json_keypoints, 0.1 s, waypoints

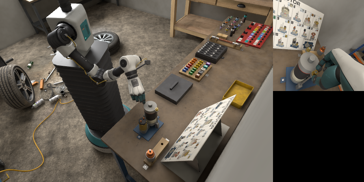R 504 -316 204, 16 -5 -99, 47 -88 12, 9, tips 15 30 125, 15 64 126, 6 44 74, -10 40 66, -22 39 60. Base. Camera 705 -924 970, -24 64 -73, 96 26 -10
{"arm": {"points": [484.4, -310.0, 322.2, 497.2, -303.8, 202.2, 510.6, -329.0, 205.7], "thumb": [15.3, 30.0, 124.8], "index": [15.3, 63.7, 125.7], "middle": [6.3, 43.9, 73.6], "ring": [-10.2, 40.5, 65.9], "little": [-21.6, 38.8, 59.6]}, "base": [0.0, 0.0, 0.000]}

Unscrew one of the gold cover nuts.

{"arm": {"points": [471.5, -292.8, 315.9, 507.9, -300.6, 200.9, 501.5, -328.5, 204.4], "thumb": [15.4, 30.0, 124.8], "index": [14.7, 63.1, 125.6], "middle": [6.2, 43.9, 74.2], "ring": [-10.3, 40.3, 65.3], "little": [-21.4, 38.6, 59.8]}, "base": [0.4, 0.3, 0.000]}
